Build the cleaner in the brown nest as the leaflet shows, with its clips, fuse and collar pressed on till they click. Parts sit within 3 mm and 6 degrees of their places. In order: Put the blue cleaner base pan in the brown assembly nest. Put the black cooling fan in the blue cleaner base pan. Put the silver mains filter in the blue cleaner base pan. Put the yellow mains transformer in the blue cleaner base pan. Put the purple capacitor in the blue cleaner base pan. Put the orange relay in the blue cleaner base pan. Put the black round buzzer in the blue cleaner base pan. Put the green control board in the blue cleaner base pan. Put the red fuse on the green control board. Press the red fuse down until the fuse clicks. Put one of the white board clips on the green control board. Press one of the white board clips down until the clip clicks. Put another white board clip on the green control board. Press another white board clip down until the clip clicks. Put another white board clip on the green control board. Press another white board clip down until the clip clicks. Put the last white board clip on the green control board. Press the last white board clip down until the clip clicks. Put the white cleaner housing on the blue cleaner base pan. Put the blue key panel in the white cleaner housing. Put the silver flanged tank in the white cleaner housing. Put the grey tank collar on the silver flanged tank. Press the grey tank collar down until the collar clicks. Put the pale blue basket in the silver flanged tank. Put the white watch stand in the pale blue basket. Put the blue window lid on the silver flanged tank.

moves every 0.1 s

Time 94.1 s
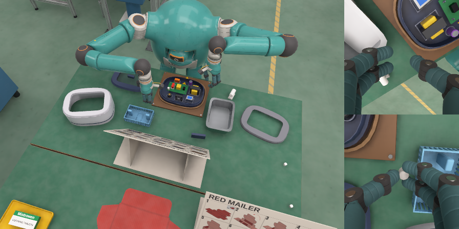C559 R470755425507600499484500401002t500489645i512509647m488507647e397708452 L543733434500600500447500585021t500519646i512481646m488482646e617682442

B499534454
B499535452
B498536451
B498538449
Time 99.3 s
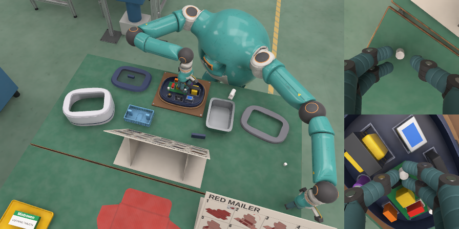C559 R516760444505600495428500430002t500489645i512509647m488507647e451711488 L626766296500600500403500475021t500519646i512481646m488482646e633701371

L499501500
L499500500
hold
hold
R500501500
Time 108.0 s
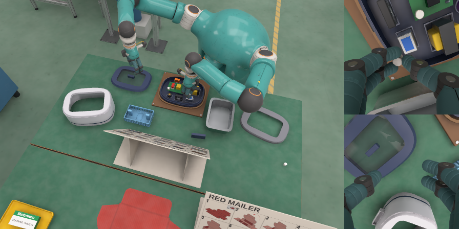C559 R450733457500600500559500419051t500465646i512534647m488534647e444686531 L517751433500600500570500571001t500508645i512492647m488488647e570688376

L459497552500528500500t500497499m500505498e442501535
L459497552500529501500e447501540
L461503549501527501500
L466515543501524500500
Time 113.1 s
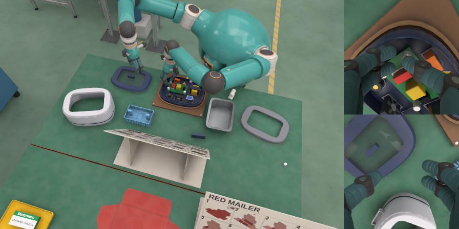C559 R450733457500600500560500420051t500465646i512534647m488534647e445686531 L493763460494600496583507556007t500509642i512485646m488485646e538694401

L496504497t500523508
L495496495t500524507
L498488495500498500500t500523506
L504483492501494500500
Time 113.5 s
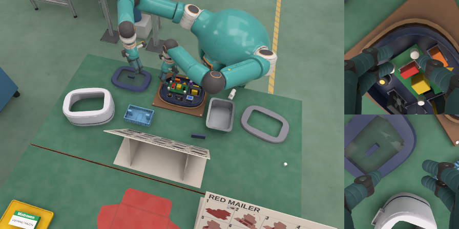C559 R450733457500600500560500420051t500465646i512534647m488534647e444686531 L492759458494600496581507558034t500533649i512482646m488482646e539693401

L514483478501484500500t500495498
L522488463501474500500t500487496
L527491455502468501500t500486496e539489463
L529492453502466501500t500492498e544489464
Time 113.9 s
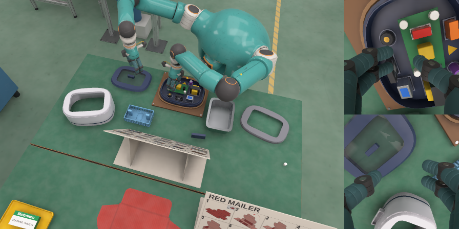C559 R450733457500600500560500420051t500465646i512534647m488534647e445686531 L502754442494600497553505585023t500522646i512481646m488482646e551689389

L530492452502465500500e547491467
L530492451502465500500
L528493454502467500500
L525494459501470499500
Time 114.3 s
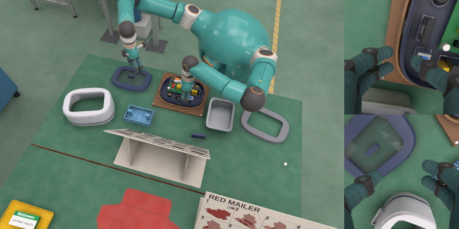C559 R450733457500600500560500420051t500465646i512534647m488534647e445686531 L515750422495600498504502600021t500520646i512481646m488482646e572686376

L518496470501478499500
L512497480501485500500
L506498490500492500500
hold
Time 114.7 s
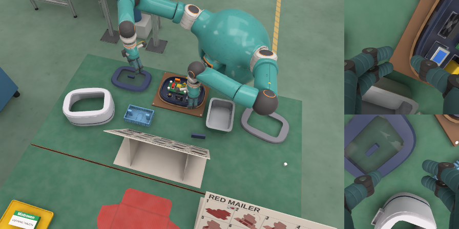C559 R450733457500600500560500420051t500465646i512534647m488534647e445686531 L519749414496600498485501599021t500520646i512481646m488482646e582686372

hold
hold
B500499501
B499496508
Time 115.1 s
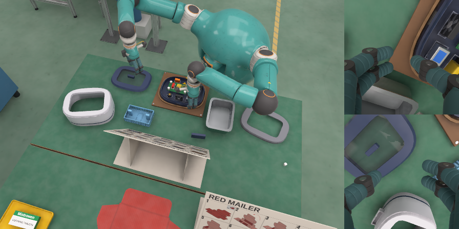C559 R450733457500600500560500420051t500465646i512534647m488534647e444686531 L519749414496600498485502599021t500520646i512481646m488482646e582686372

B496489520
B494481534
B492475546
B491470554
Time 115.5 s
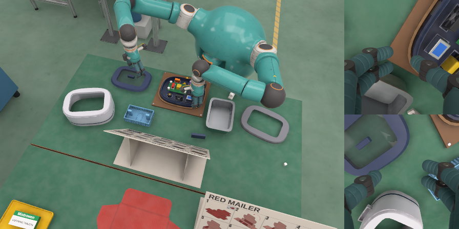C559 R451733451500600500568500427051t500465646i512534647m488534647e439686525 L525749416496600497474502596021t500520646i512481646m488482646e591686380

B490468559
B490468560
B491470556
B492474548
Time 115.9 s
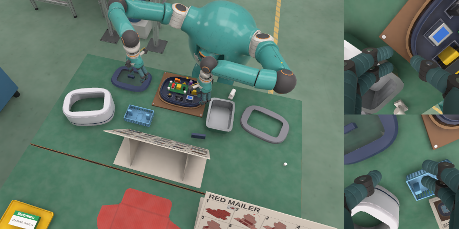C559 R455733443500600500579500438051t500465646i512534647m488534647e430686513 L533749420496600497459502591021t500520646i512481646m488482646e605686396

B493480537
B496487523
B499495509
hold
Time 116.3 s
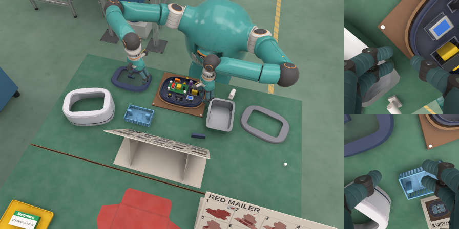C559 R457733439500600500583500445051t500465646i512534647m488534647e427686507 L537749422497600496452502588021t500520646i512481646m488482646e610686404

hold
hold
hold
hold
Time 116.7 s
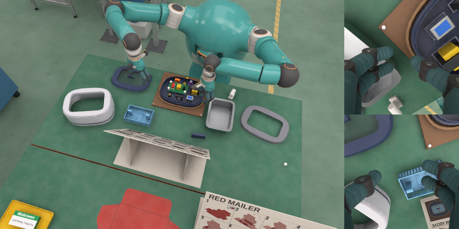C559 R457733439500600500583500445051t500465646i512534647m488534647e427686507 L537749422497600496452502588021t500520646i512481646m488482646e610686404

hold
hold
R490502500500504500500 L506497495500495500500
R478505499500508500500 L514495488500489500500
R466507499500513500500 L526499478501479501500
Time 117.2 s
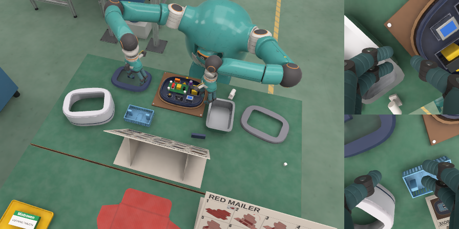C559 R452734439500600500580500440051t500465646i512534647m488534647e426687508 L539748420497600496445502584021t500520646i512481646m488482646e614685404

R456509498500517500500 L537505470502470501500
R448511498500520500500 L544508465502466500500
R444513498500521501500 L546509462501464500500e547503514
R444513498500521501500 L545509462501463500500
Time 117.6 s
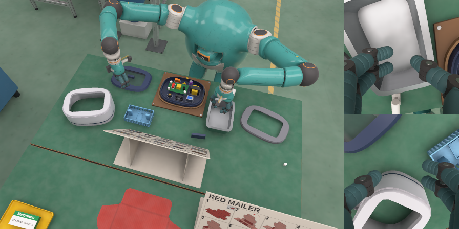C559 R431738438500600500560500420051t500465646i512534647m488534647e424690512 L558751405497600497412499548021t500520646i512481646m488482646e634688408

R444512498500521500500 L545509462501463500500
R443512497500522501500 L547509461501463500500
R445512497500521501500 L546508462501464500500
R448511497500520501500 L546509461501463500500
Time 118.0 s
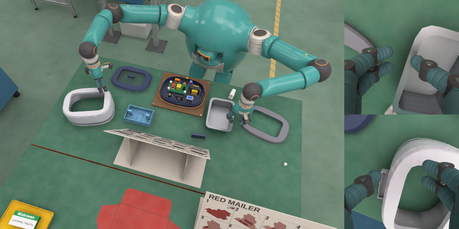C559 R406744437501600500531500405051t500465646i512534647m488534647e424694509 L578755388498600498400498494021t500520646i512481646m488482646e649691415

R453510498500518501500 L546510461501463500500
R465507498500513501500 L546509462501463499500
R476505499500509501500 L546509462501463499500e510501508
R488503499500505501500e503499493 L545509462500464500500e506500505
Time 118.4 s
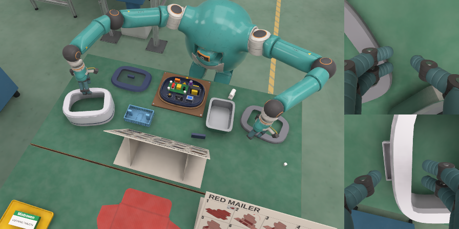C559 R390747436500600500510500401051t500465646i512534647m488534647e426697501 L598759372499600500419499441021t500520646i512481646m488482646e656693420

L545508461500463500500
L546509461500463499500
L546509462500464499500
L543508464500466499500
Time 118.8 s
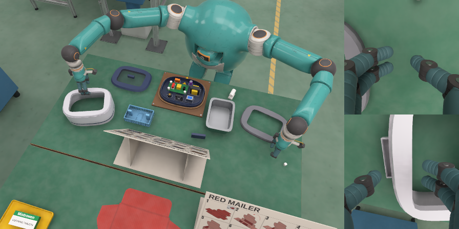C559 R389747436500600501509501400051t500465646i512534647m488534647e426696501 L619763355499600500463499407021t500520646i512481646m488482646e656695419

L539508467500469499500
L528508476500477499500
L517508485500485500500
L508505493
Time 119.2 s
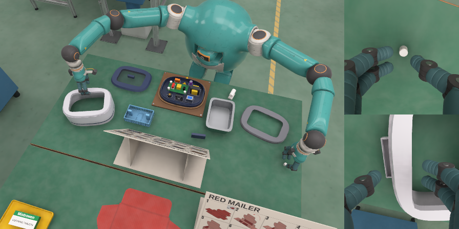C559 R389747436500600500509500400051t500465646i512534647m488534647e426696501 L632766344499600501498501400021t500520646i512481646m488482646e652698415

L502501497499499499500
L500499499499500499500
hold
L500501500t500496500i500503500m500504500
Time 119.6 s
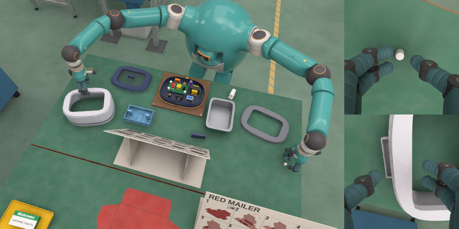C559 R389747436500600500509500400051t500465646i512534647m488534647e426696501 L632766343500600500500500400021t500520646i512481646m488482646e651698415

L499505500t500495500i500504500
L498509500t500495500m500504500
L498510499t500495500i500504500m500505500
L499509499t500495500i500504500
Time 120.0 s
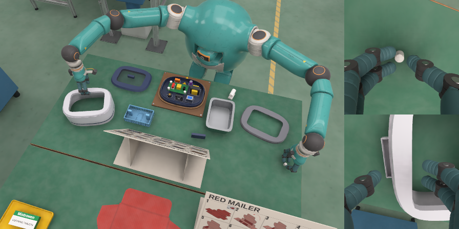C559 R389747436500600500509500400051t500465646i512534647m488534647e426696501 L632769343500600500499500400012t500515646i512485646m488486646e651699415

L500506500t500495500i500504500m500505500
L500504500t500495500i500504500m500505500
L500502500t500495500i500504500m500505500
Lt500500499i500505500m500499500
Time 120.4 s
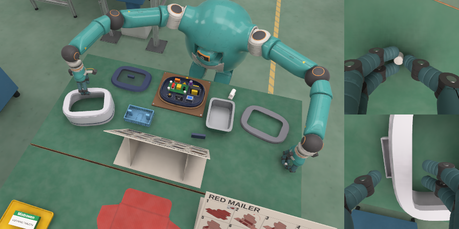C559 R389747436500600500509500400051t500465646i512534647m488534647e426696501 L632771343500600500499500400003t500510646i512489647m488491647e651700414

Lt500501500i500505500m500499500
Li500506500
L500501500t500498499i500501499m500502499
Lt500494498i500502499m500504499
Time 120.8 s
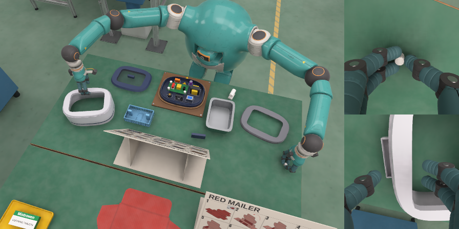C559 R389747436500600500509500400051t500465646i512534647m488534647e426696501 L632771343500600500499500400004t500512646i512492647m488490647e651700414

Li500502498
Lt500495498i500503498
L500494500t500497499
L499483501
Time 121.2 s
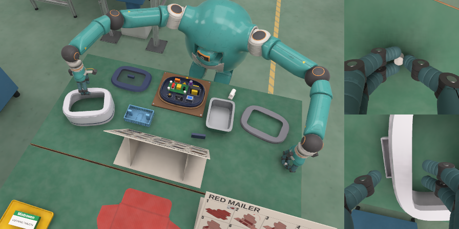C559 R389747436500600500509500400051t500465646i512534647m488534647e426696501 L632771343500600500499500400002t500510646i512491646m488491647e651700414

L493472507e504487506
L482466518500499500500i500503499e508484509
L470470530501498500500e511484513
L461483539501497500500
